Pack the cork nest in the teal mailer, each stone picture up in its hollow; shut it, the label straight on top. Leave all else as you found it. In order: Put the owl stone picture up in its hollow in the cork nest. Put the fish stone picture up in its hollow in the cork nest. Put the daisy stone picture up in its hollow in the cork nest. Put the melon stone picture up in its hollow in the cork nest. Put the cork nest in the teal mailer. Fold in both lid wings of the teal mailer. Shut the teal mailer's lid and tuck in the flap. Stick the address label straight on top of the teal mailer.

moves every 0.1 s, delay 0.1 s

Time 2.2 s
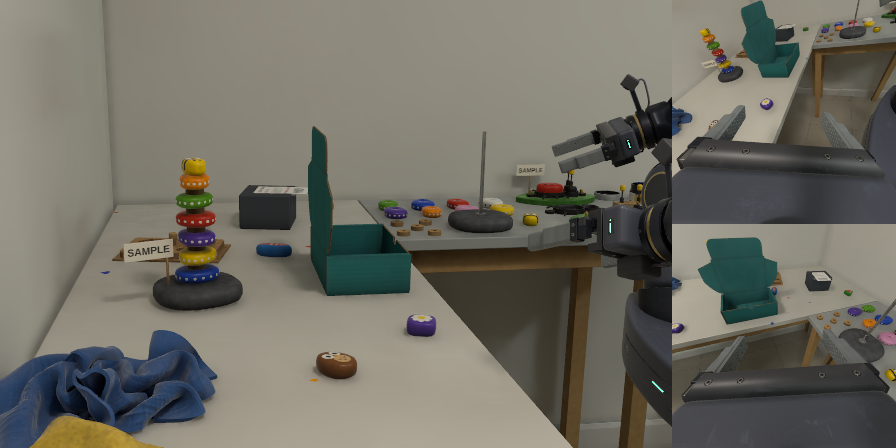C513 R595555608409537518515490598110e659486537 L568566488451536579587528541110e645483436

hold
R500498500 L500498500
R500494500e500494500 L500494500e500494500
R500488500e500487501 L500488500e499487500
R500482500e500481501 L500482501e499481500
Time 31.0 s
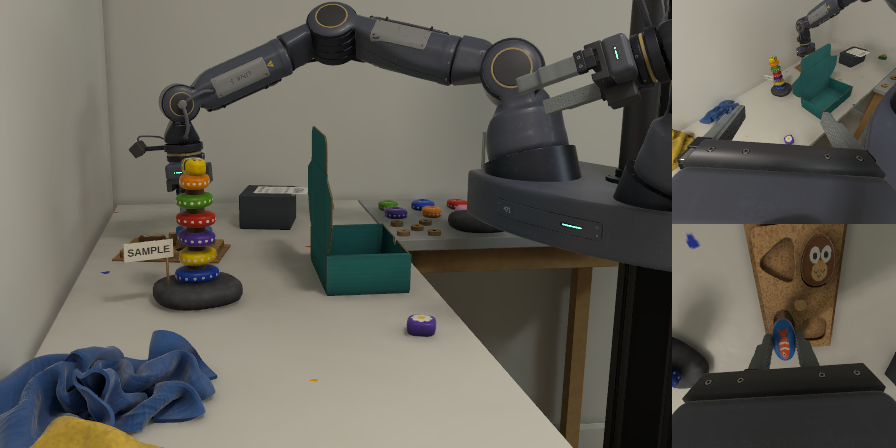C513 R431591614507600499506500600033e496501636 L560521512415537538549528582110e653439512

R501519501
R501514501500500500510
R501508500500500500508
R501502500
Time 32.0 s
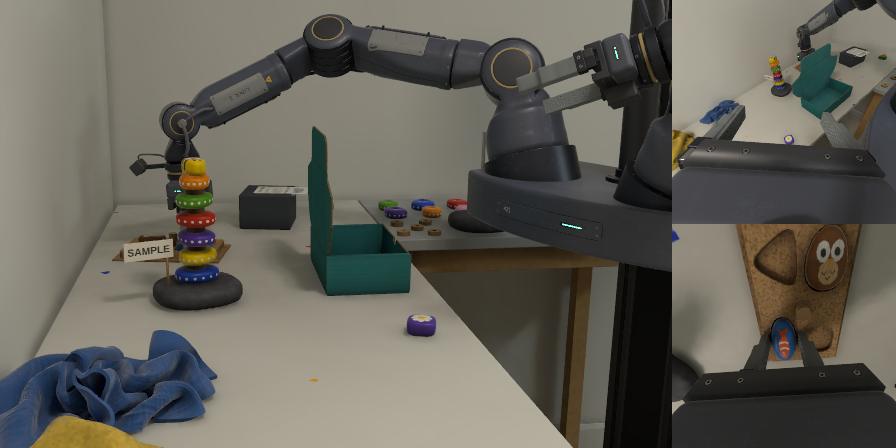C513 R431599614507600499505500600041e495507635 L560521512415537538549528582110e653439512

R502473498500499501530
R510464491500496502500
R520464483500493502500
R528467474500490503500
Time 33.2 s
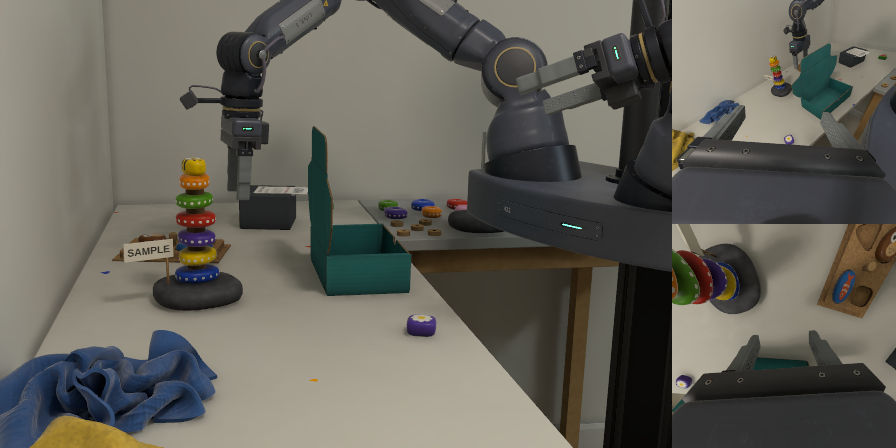C513 R458567584493600498467500594071e509471635 L560521511415536538549528582110e653439512

R527480457497483504500
R526482457497483504500
R527484456497483505500
R528488456496483505500
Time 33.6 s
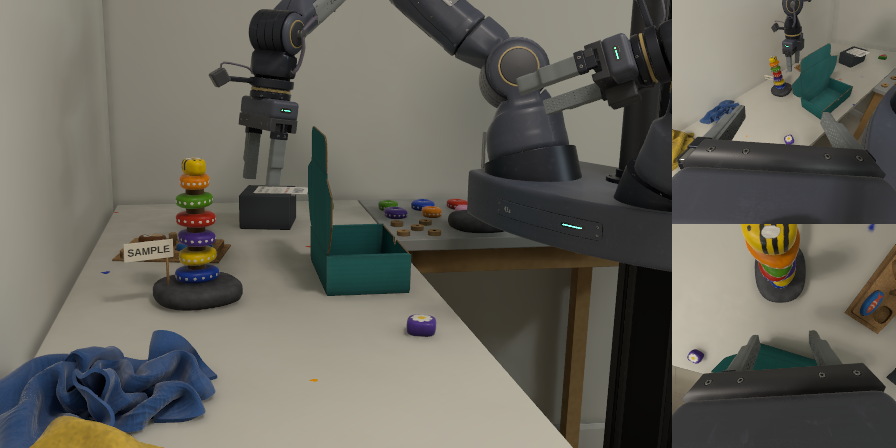C513 R469559566488599492445500583071e512465630 L560521511415536538549528582110e653439512

R529493458495483504500
R530498459495482504500
R532503459495482504500
R535508462495483504500
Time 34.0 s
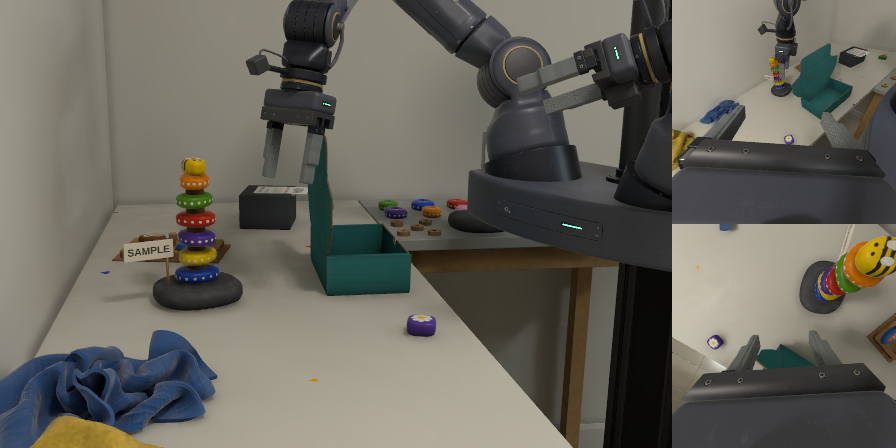C513 R481555547484597482425500566071e512464624 L560521511415536538549528582110e653439512

R538513464495483503500
R540518468494483502500
R542523471494484502500e489512478
R542526475495485502500
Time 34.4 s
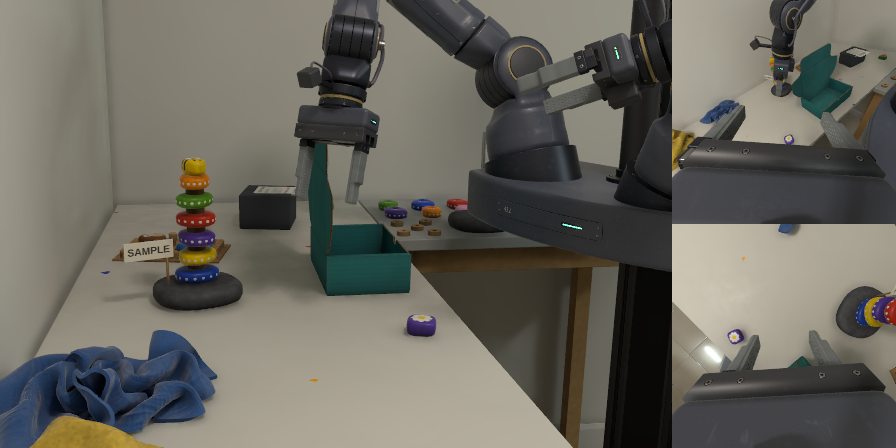C513 R496561531486595471411500545071e509466616 L560521511415536538549528582110e653439512

R543528477495486502500
R542529481495488501500
R543530483496489501500
R539531486497490501500e492522469
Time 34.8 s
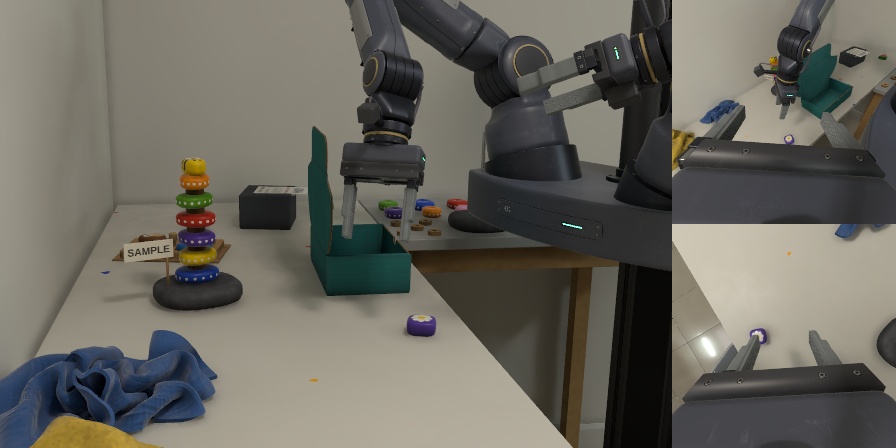C513 R513573521490592462404500526071e506471604 L560521511415536538549528582110e653438512

R534531489497491501500
R522529493497494500500
R510523497
R503514500
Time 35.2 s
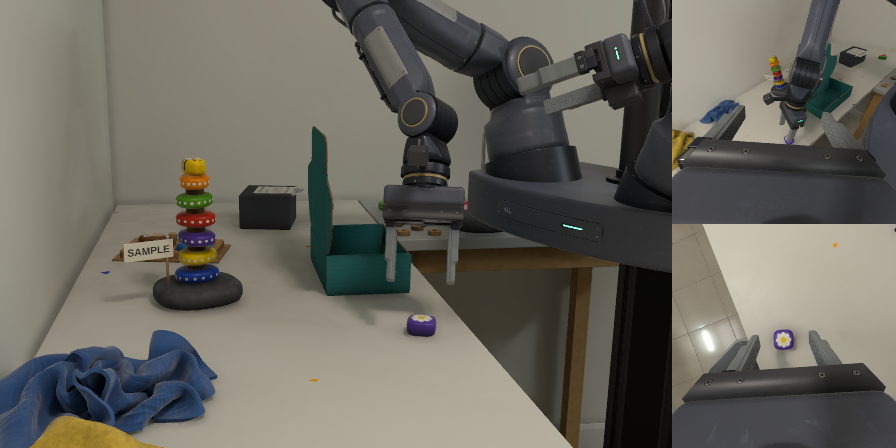C513 R527586516494590457401500514071e502481592 L560521511415536538549528582110e653439512

R501505501
hold
R500500500
R500500500500499500500
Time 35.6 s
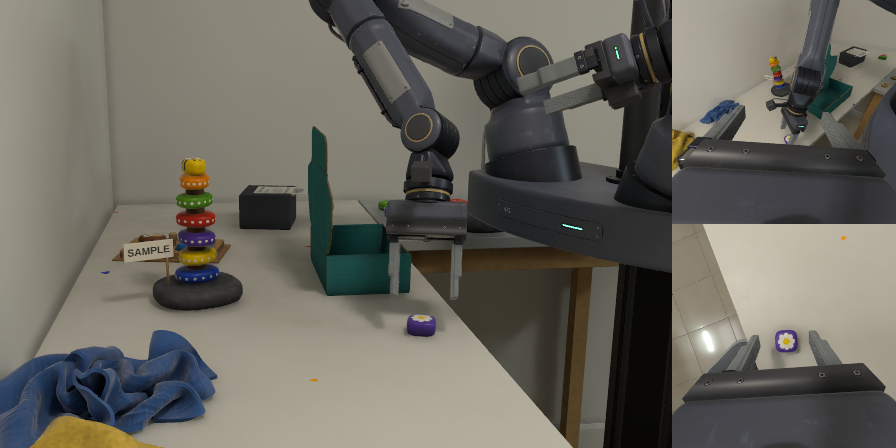C513 R528590516494590457401500514071e500485591 L560521511415536538549528582110e653439512

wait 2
R501499501
hold
R501499502
R501500502
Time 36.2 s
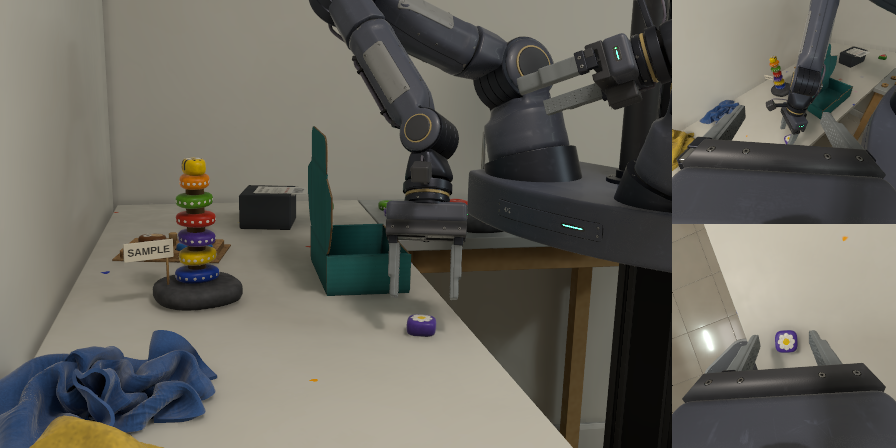C513 R528590516495590457401501513071e500485591 L560521511415536538549528582110e653439512

hold
hold
hold
R499510501500502501490
R498520501500503501500
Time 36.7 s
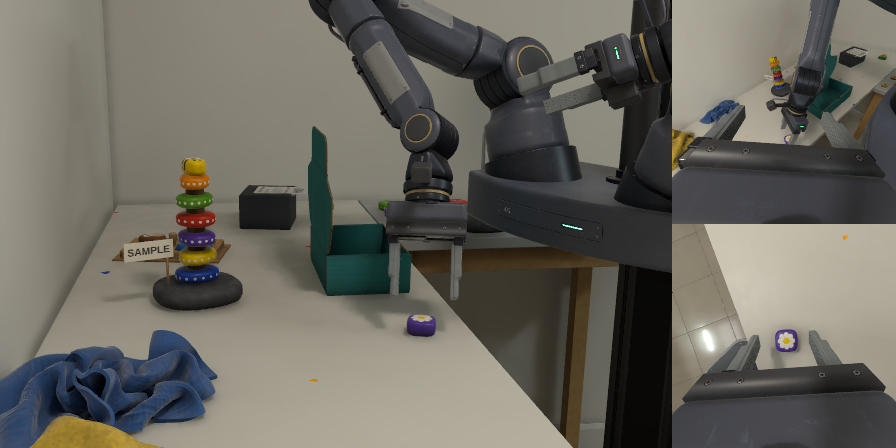C513 R528590516495590457401501513071e500485591 L560521511415536538549528582110e653439512

R498523501500503500500
R499519501
R500511501
hold
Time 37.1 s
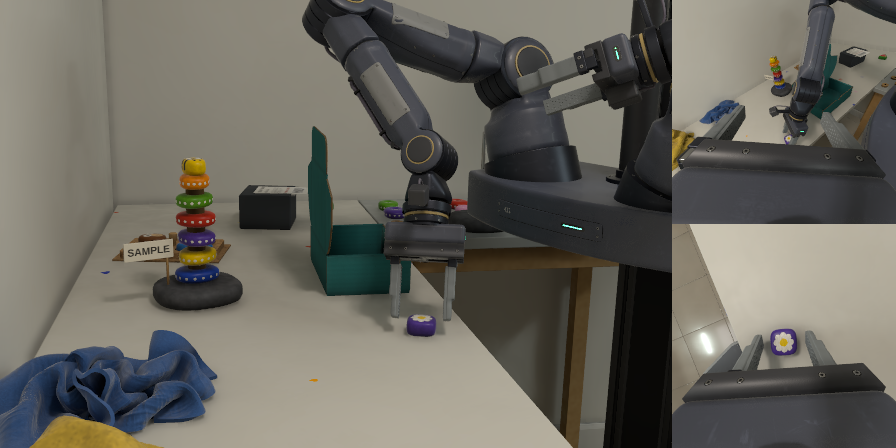C513 R527599516493590457401500517061e497494589 L560521511415536538549528582110e653439512

hold
R501499500500500500460
R501500500500500500460
R500500501500500500460
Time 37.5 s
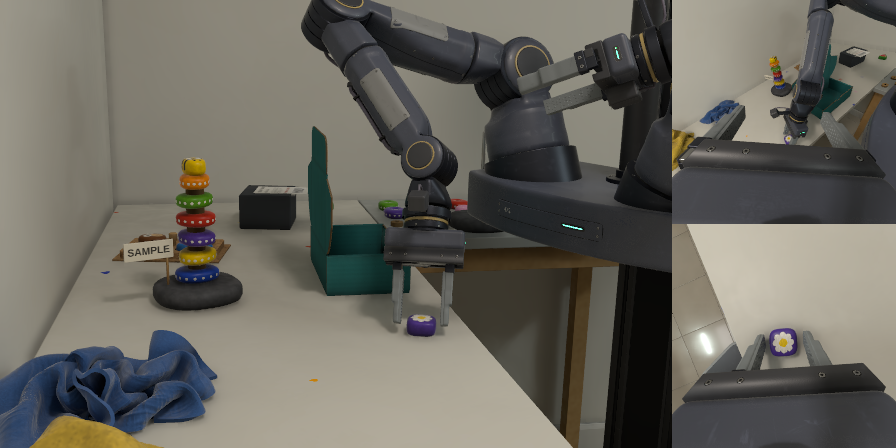C513 R527600516493590457401500517047e497495589 L560521511415536538549528582110e653439512

R500500501500500500490
R500500501500500500490
R501500501500500500490
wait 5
R500486501
R497471501500501500500
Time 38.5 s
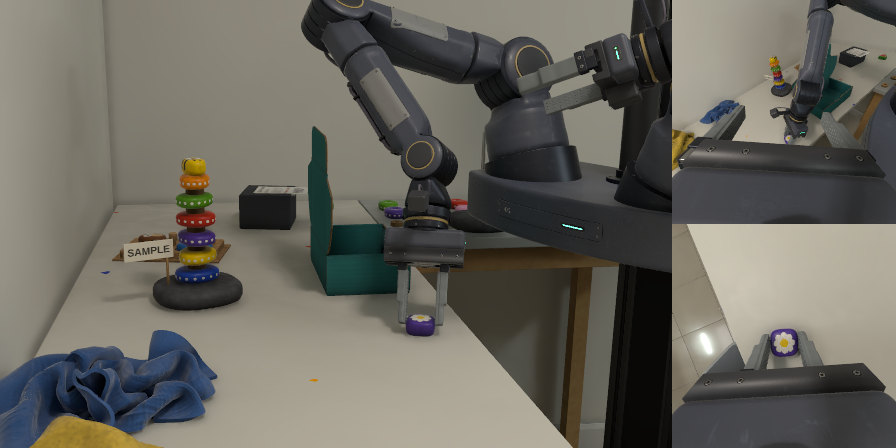C513 R527600516493590457401500517040e497495589 L560521511415536538549528582110e653439512

R490459502499503501500e511462514
R482457505500506500500e513461520
R474456507500509500500
R469456508500510500500
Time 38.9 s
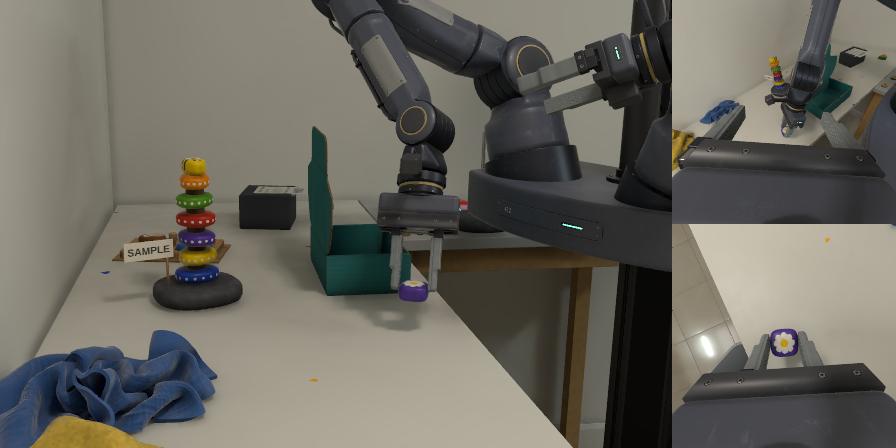C513 R523585517491590457402500521040e501481594 L560521511415536538549528582110e653439512

R467458511500511500500
R466457514500512500500
R467460517500512500500
R466460520500513500500
